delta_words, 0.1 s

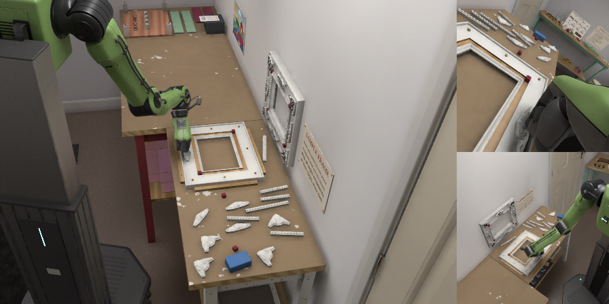R -129 1125 1346, 0 100 0, 18 0 -98, 0, tips 21 44 80, 18 43 123, 7 43 74, -10 40 66. Base. Camera 1171, 2 64 77, 100 -3 0

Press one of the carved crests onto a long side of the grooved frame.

R down 10 away 6 tipaway 1t500500500i499505502m500499501r500500500 B500500500
